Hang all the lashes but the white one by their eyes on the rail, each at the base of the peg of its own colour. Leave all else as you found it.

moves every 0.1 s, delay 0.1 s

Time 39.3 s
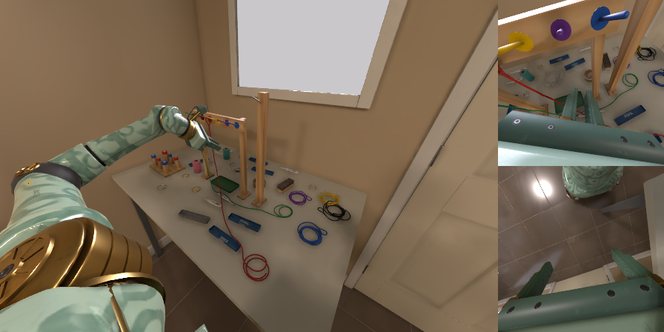C530 R588602251500600500432500573110e617547185 L472565401556567549536534413014e397545320 E548530

L537525472504525519500
L536524473505525518500
L536523473505525517500
L536522474506526517500
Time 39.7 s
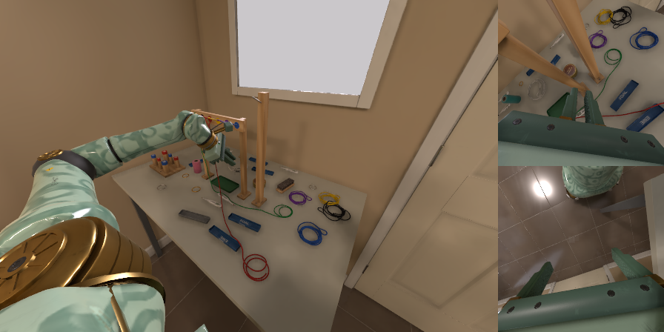C530 R588602251500600500432500573110e617547184 L486574390551578536497544410014e402542326 E548530

L536520476506526516500
L537520478506526516500
L538521479505526516500e537490525
L541522480503525517500
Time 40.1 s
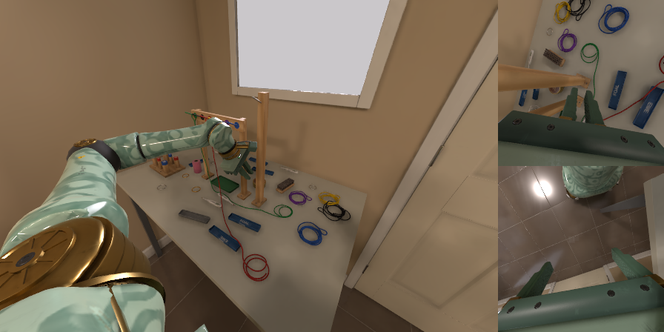C530 R588602251500600500432500573110e617547185 L503585379541588524449544426014e417538337 E548530

L547524484499522517500
L551529487495518518500
L554531491493513517500
L555531493492508515500
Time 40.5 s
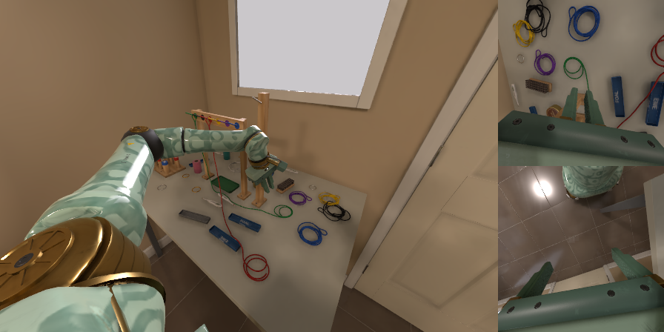C530 R588603251500600500432500573110e617547185 L524596373523597511420525445014e446535347 E548530

L555530494493503513500
L554530495494500511500
L552531496497499508500
L548530496499499505500
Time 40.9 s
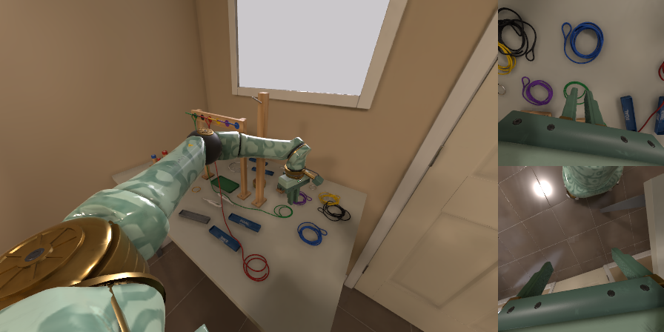C530 R588602251500600500432500573110e617547185 L547610371505600499415503448014e482541344 E548530

L537526496501499503500
L525520498503499501500
L513511500
hold
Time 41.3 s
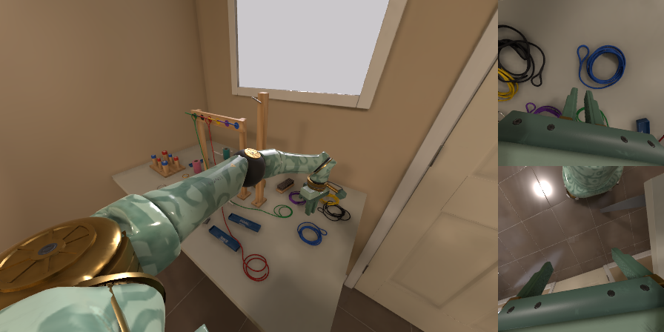C530 R588602251500600500432500573110e617547185 L561620370500600500415500447014e500548335 E548530

hold
L499499501500500500500
hold
L500499500
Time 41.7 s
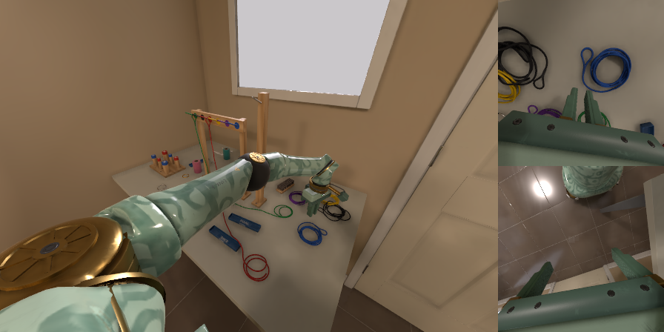C530 R588602251499600500432500573110e617547185 L561621370500600500415500447014e500549335 E548530

hold
L500499499500499500500
L499501499500493500500
L499504499500486500500
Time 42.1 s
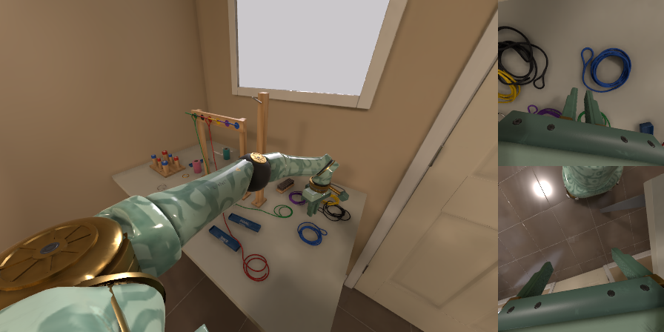C530 R588603251499600500432500573110e617547185 L561621370500600500417500444014e500549335 E548530

L499506498499480500500
L500507497499477500500
L499507497499475500500
L499507497500475500500
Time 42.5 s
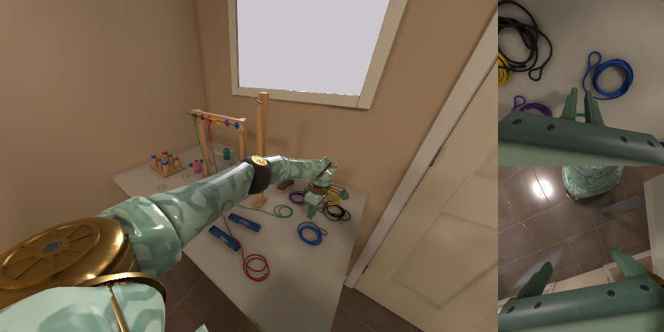C530 R588603251499600500432500573110e617547185 L561624369500600498439499420014e501551334 E548530

L499507498500475500500
L499506497499476501500
L499505497499480501500
L499504498500486500500
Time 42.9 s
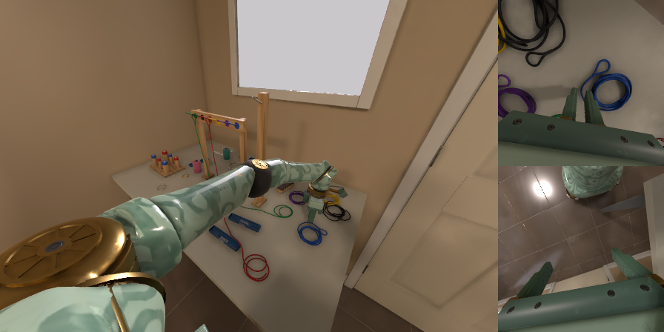C530 R588603251499600500432500573110e617547185 L561626368499600497470497405014e501553333 E548530

L499505499500493500500
L499506500
L500507500
L500507500
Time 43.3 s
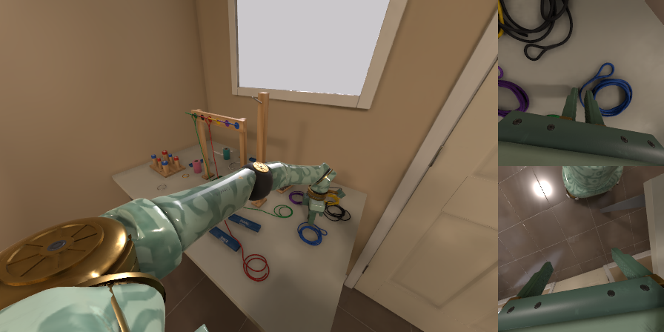C530 R588602251499600500432500573110e617547185 L561629368499600497476497403014e502554332 E548530

L500507499
L499506500
L500504500
hold
